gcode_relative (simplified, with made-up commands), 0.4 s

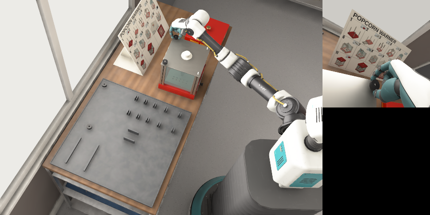R 469 -737 237, 1 -1 -100, 78 -63 2, 5, tips 4 34 125, 26 62 125, 7 45 70, -10 42 62, -22 41 56. Base. Camera 641 518 1583, -6 -51 -86, -100 -1 8

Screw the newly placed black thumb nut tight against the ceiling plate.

G91 G1 X0.0 Y0.0 Z0.0 A0.0 B0.0 C0.0 S0.4
M100 (thumb) 5.1 -0.2 -1.5
M100 (index) -4.8 0.7 -0.6
